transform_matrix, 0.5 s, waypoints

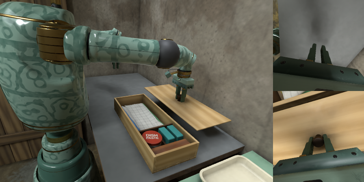R 601 -165 913, 0 0 -100, 1 100 0, 31. L 391 289 986, 1 0 -100, 100 8 1, 16. Base. Camera 76 -746 1263, 39 83 -39, 91 -41 3
right matrix: -1.000 0.014 -0.005 0.601 0.014 1.000 -0.004 -0.165 0.005 -0.004 -1.000 0.913; gripper: 0.031
left matrix: -0.080 0.997 0.006 0.391 0.997 0.080 -0.005 0.289 -0.005 0.006 -1.000 0.986; gripper: 0.016
base: 0.000 0.000 0.000

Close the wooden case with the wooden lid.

right matrix: -1.000 0.014 -0.004 0.439 0.014 1.000 -0.003 -0.190 0.004 -0.003 -1.000 0.927; gripper: 0.021
left matrix: -0.081 0.997 0.007 0.391 0.997 0.081 -0.005 0.290 -0.005 0.007 -1.000 0.986
